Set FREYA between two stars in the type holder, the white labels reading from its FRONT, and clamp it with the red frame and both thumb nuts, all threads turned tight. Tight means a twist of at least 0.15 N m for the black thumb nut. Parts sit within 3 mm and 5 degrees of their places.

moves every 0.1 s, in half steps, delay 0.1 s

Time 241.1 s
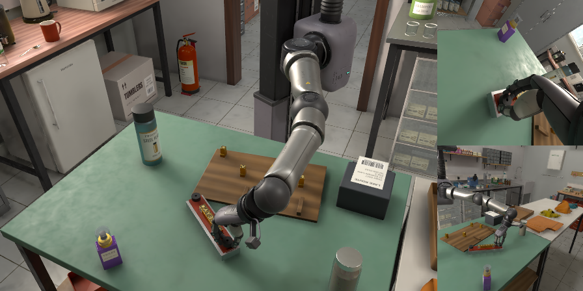C537 R498677396500600501412500548018t513524604i520555606m505553605r491536547e551627454

R501498502499498498500t500503499i499498499m500499499
R501498502500496500500t500499500i500501500m500501500
R501498502500492500500t500498500i500502500m500502500
R500496500500476500500t500497500i500503500m500503500e542502501
R500492500499454498500t500496500i500504500m500504500
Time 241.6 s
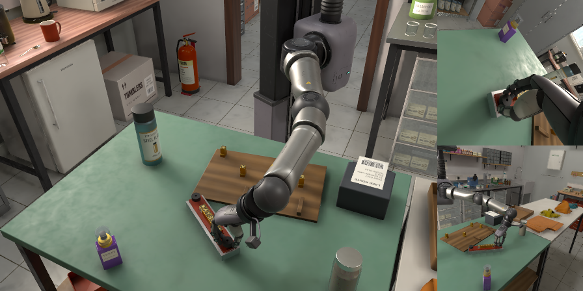C537 R498677396500600501411500546021t513522604i520556606m505555605r491536547e552627454

R501490502499418498500t500496500i500505500m500507500r500499503e604484504
R501488502498390501500m500507500r500499504e605464511
R500490504499376503500t500498500m500503500r500499504e583434516
R497492506498376504500r500499504e530388515
R497498506499380503500r500499504e472354519
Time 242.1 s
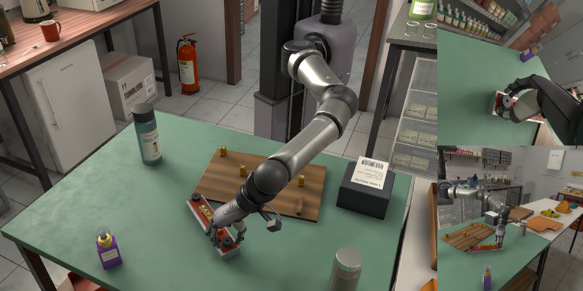C537 R498675395502600500401502490032t512518604i520562606m505563605r491535551e570622455

R498498504499384503500
R499498503500386504500
R502498503500382504500
R504498502499378503500
R504498500498370501500e312476567
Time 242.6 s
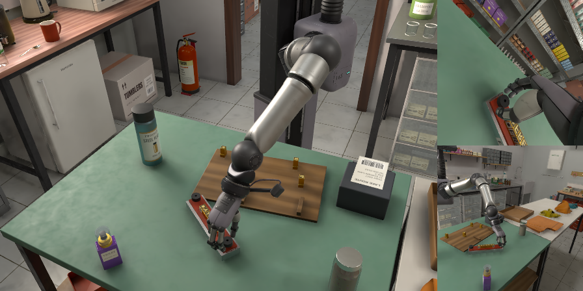C537 R497676396500600501442501419032t512518604i520562606m505562605r491534555e551591462

R505496497498362501500
R503498498498356501500
R504500500498354501500
R502504503500370500500
R499506505500392500500
